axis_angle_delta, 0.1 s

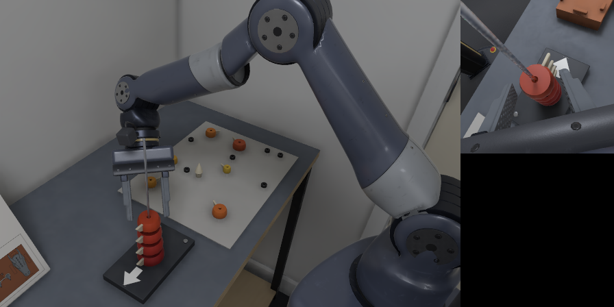R 412 307 127, -61 24 -75, 39 92 -2, 56. Base. Camera -69 516 661, 62 -51 -60, -58 -81 8

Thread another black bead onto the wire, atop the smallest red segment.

position: 2.5 -2.6 0.4; rotation: -0.04 0.03 -1.00 1.5
base: 0.0 0.0 0.0
